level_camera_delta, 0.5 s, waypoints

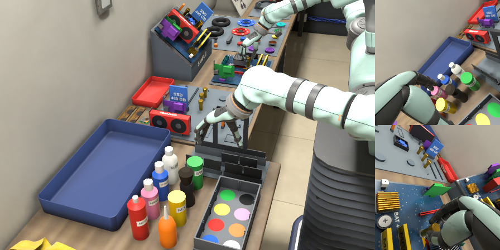R 231 777 1547, 1 100 0, -97 1 -24, 11, tips 12 27 104, 20 49 105, 6 52 106. L 57 607 770, 6 100 -2, 94 -6 -33, 81, tips 13 10 103, 18 -89 104, 3 -90 105. Base. Camera 841, -2 58 81, 100 4 0

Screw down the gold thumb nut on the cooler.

R497499500500596501489t501513495i499494498m499491496 L499500501500500500500 B500500500
